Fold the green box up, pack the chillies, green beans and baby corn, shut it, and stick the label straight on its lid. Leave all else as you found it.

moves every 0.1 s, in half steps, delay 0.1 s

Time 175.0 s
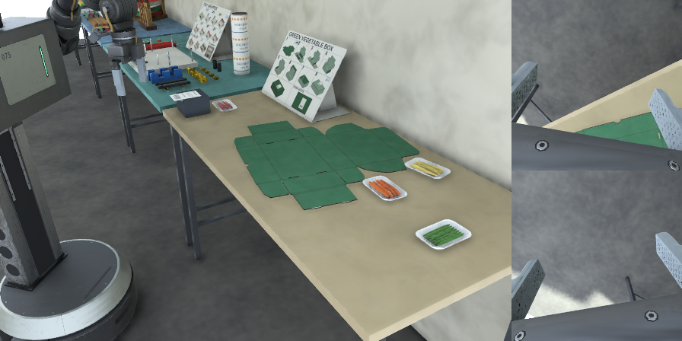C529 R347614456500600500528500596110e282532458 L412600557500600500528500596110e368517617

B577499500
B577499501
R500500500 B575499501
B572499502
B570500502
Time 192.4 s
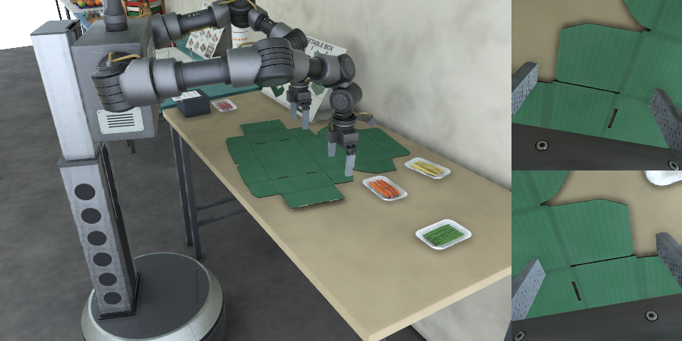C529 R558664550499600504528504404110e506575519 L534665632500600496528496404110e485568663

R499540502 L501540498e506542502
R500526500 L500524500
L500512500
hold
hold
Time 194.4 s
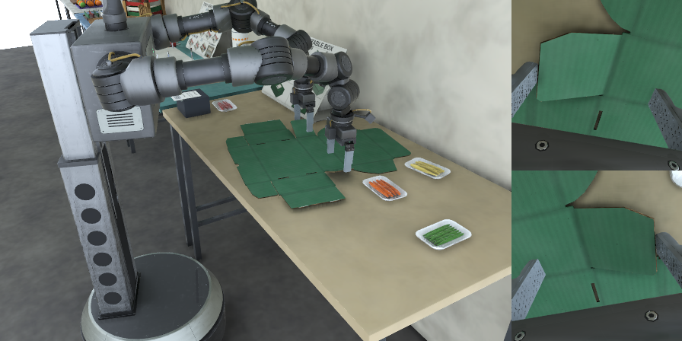C529 R557662556500600503527503404110e506574524 L537662626501600497528496404110e486569658

R493472521502500501460 L507470477498500499460
R503474482506500502460 L495474517494500498460
R517478438511500504460 L481478561490500497460
R525496413517500505460 L475496587485500495460
R522518423521500507460 L476518576479500493460
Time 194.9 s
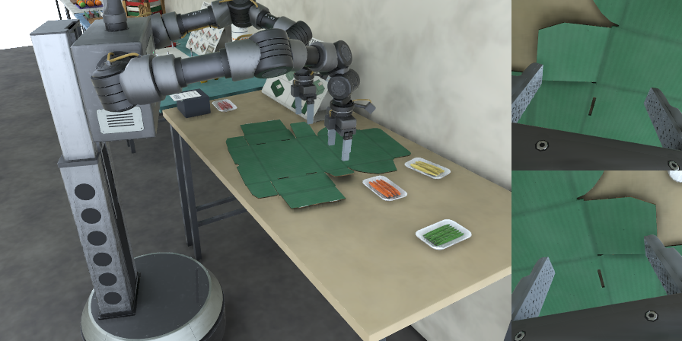C529 R558655555499600506527506404082e505569521 L537655627502600494528494404093e484565662

R517542440523500507472 L482542559477500493461
R512556460523500507500 L489554541477500493500e471540587
R506560481521500507500 L496558520478500495500
R502556494517500505500 L498554506480500496500
R498540506 L500542494
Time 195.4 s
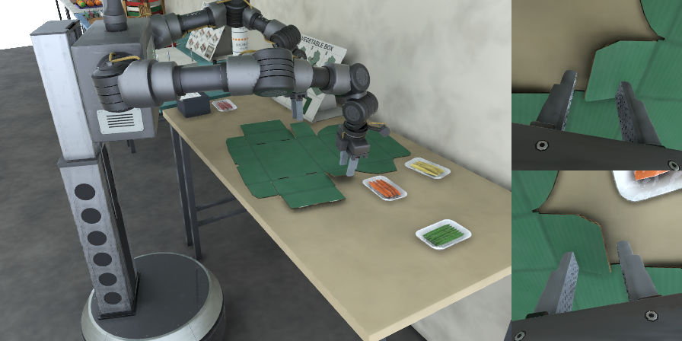C529 R561664542493597524526525407040e506579508 L533664640507597477527476407040e478572685

R497530510504500499500 L500530492
R498512514503500499500 L504514487499500497500
R496500513504500501500 L505498485497500497500
R495478515508500502500 L505478485492500498500
R495460517511500504500 L505460485489500496500
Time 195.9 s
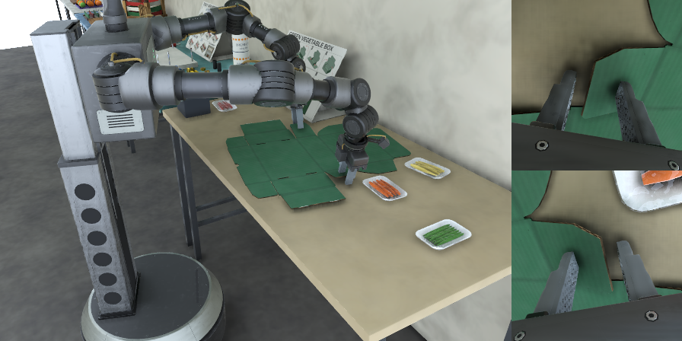C529 R561670544492595529526530408040e507584508 L533670638509595471526470408040e478577687

R493446523513500504500 L507446479487500496500
R488442532515500505500 L507444464485500495500
R485446548513500504500 L514446450487500496500
R482456559513500504500 L517456440486500498500
R481468569511498504500 L521466433488500498500
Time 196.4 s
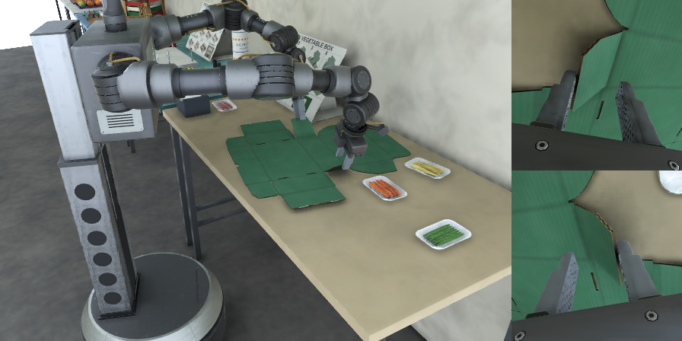C529 R559659551489591539525540412040e506578505 L535659631512591461525460412040e476574689

R480478571513500504500e501494503 L522478429487500496500
R479492573513500504500 L521494427487500496500
R478506571513500504500 L520508429487500496500
R479524569511500504500 L519524433489500496500
R481536561510500503500 L517536438490500497500
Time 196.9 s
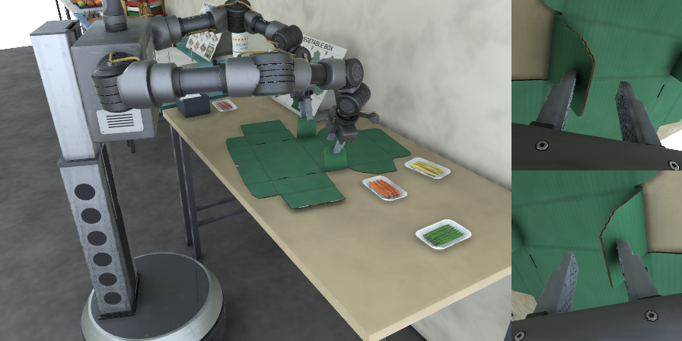C529 R554655568486587548524550417040e506578507 L540655615514587452524450417040e480576682

R487546548508500502500 L515546452492500498500
R491548535506500500500 L511548464494500498500
R493544521504500499500 L507544479
R496536513504500501500 L504536487496500499500e506522487
R498522508 L502522494
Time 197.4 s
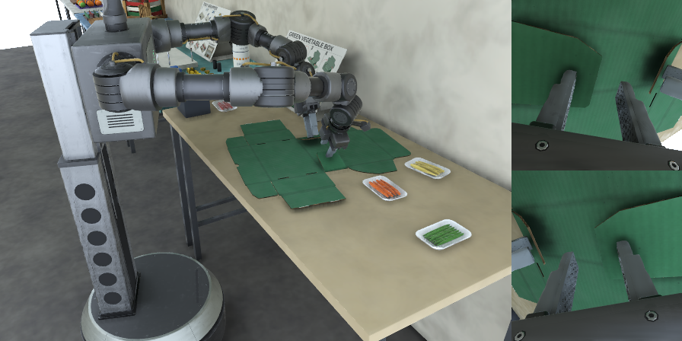C529 R551664578485584553523555420040e507587511 L543665604515584447523445420040e483586675

R499506502 L499506497
R502484494498500499500 L496486507502500501500
R503462482496500499500 L492464519504500501500
R514440456492500498500 L489442543508500502500
R515436431490500497500 L478434564510500503500
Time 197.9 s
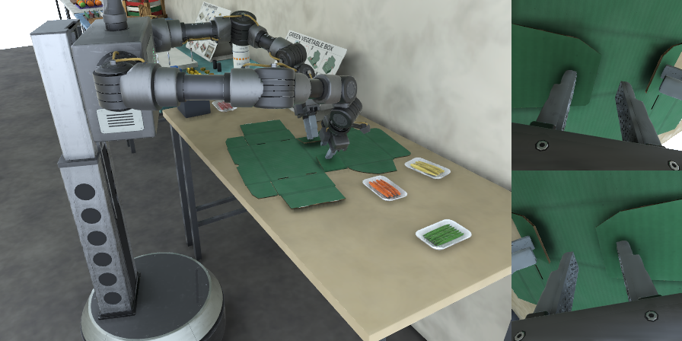C529 R551664578485584553523555420039e507586511 L543664605515584447523445420040e483584675

R513448412487500496500 L464448581513500504500
R501468404483500495500 L449468585517500505500
R467478410481500494500 L423480560519500506500
R431484420478500495540 L399482529521500507540
R402494432476500495540 L382494501523500507540e482460517
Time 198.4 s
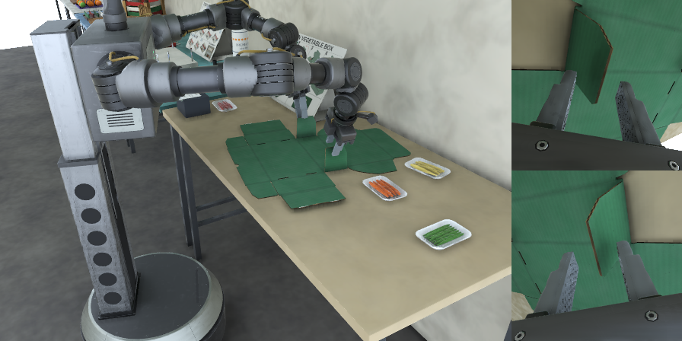C529 R552653559488590543525544414040e505575498 L533653621512590457525456414040e477572688

R393508440475500492540 L378506489527500508540e495464494
R389522447471500491540 L377522485531500510540e508472475
R392526450471500493540 L381526484531502510540e516478461
R391528452468500494538 L381530484531502510540e523482446
R391528452471500493500 L381530484531500510500e528482431
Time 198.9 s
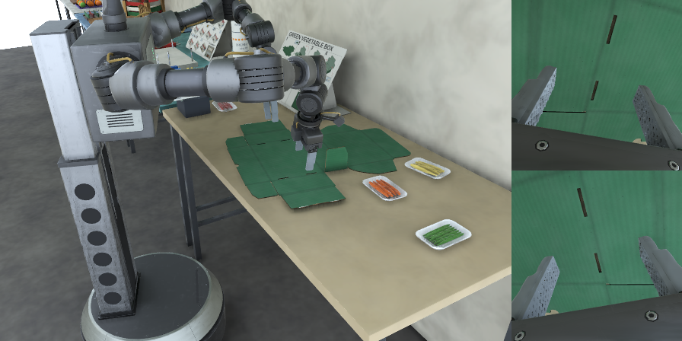C529 R527655544495597523527523406086e499571479 L505655620507597478527477407084e475565687

R396536457475498494500 L388536482525500508500
R403546461480498496500 L398544479519500506500
R424552474e503522499 L424550481511500505500
R449552488496500501500 L448552484
R472548495 L473548492
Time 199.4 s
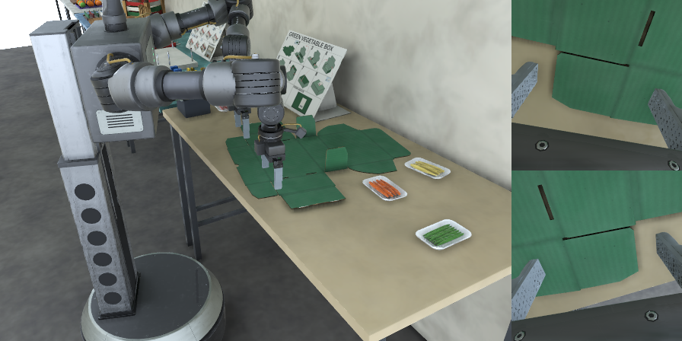C529 R504664534500600504528504404110e497573476 L480665616502600496528496404109e482566672

R488542498 L487542496
R496528499 L498528499
hold
hold
hold
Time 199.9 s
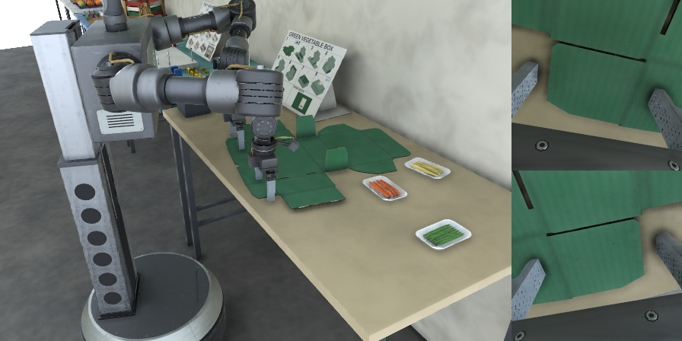C529 R500673534499600503528504404110e498578476 L476673615501600497528497404110e484573669

R498502508 L502500492
R498502514 L504500487
R496500520 L506500481
R496500520 L505500483
R496500513
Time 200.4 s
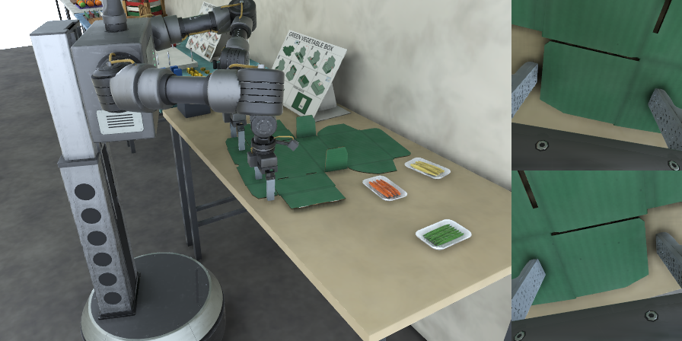C529 R500673535499600503528503404110e499578479 L477673613501600497528497404110e485573667

hold
R498494506 L501494496
R498484506 L501484498
R498472506 L502472494
R497462510 L502464492
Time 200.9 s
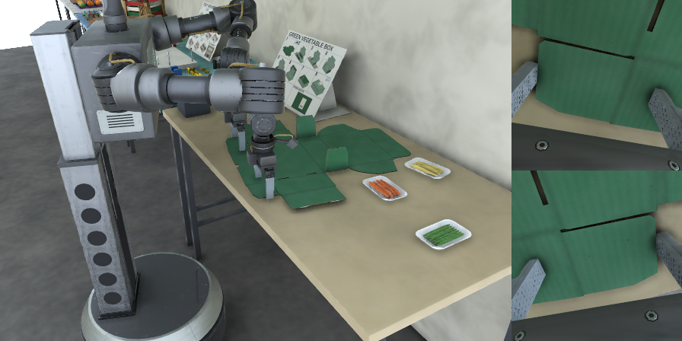C529 R499672537499600503528503404110e500577480 L477672612501600497528497404110e485572666

R496456513 L504456487
R494454519 L506454481e495456490
R492454525 L508454475
R491458529 L507458471
R492466531 L507466471
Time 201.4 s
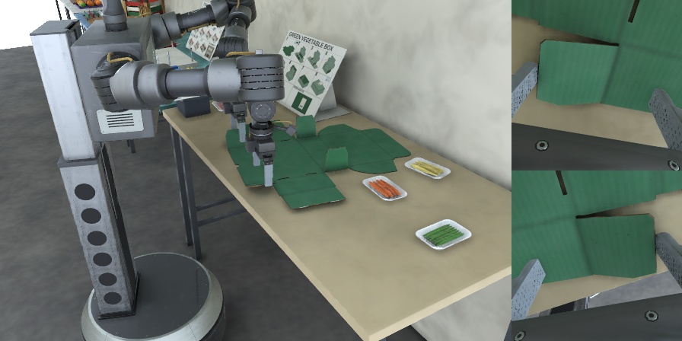C529 R498662539499600503528503404110e499570481 L478662609501600498528497404110e484563664

R495472524502500501460 L507472479496500499460
R505474483506500502460 L497476518492500498460
R518478443512500502460e460494408 L483478560489500496460
R524498417518500503460e443514373 L476498585483500495460
R522518423521500507464e440530377 L476518578479500493460
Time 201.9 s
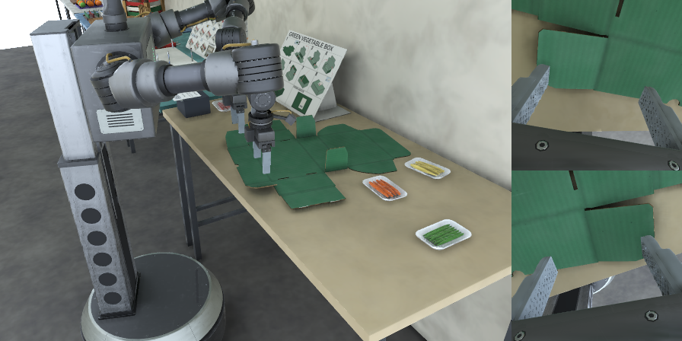C529 R499655538499600505527506404076e497566477 L478655610502600494528494404082e481559669

R517540440523500507500 L482542559477500493473
R512554460523500507500 L489554541479500493500
R506558481521500507500 L495558522481500494500
R502556494517500505500 L498554506483500495500
R499544504512500502500 L501544496489500496500
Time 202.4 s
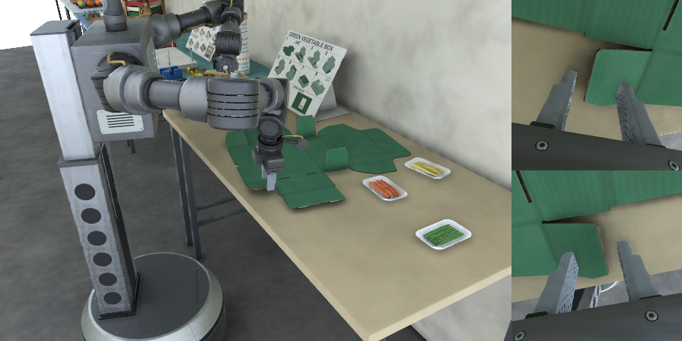C529 R503664525493597523527524407040e485577456 L474664623507597477527476407040e472572695

R497528510 L503528490
R496512513502500501500 L504514487498500499500
R495500515504500501500 L503500484496500499500e504500495
R495480515508500502500 L503478484492500498500e497486503
R495460517511500504500 L505458485489500496500e487476515
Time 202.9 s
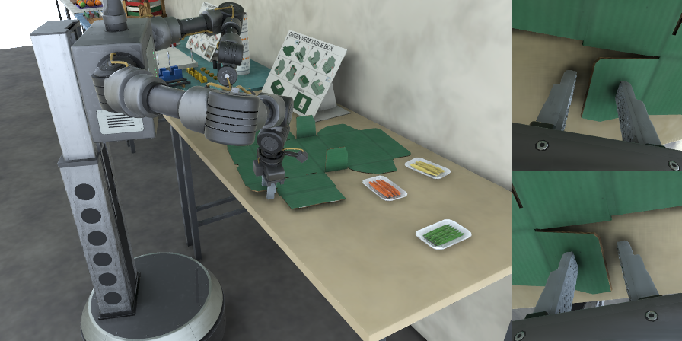C529 R502670527492595529526530408040e485582455 L475670621509595471527470408040e471581698

R492444525513500504500 L508446475487500496500e490472513
R487444534513500504500 L508446467485500495500e492474504
R487446548514500502500 L513446452487502496500
R484458558513500504500 L517456440486500498500
R483466568513500504500 L521464431486500498500
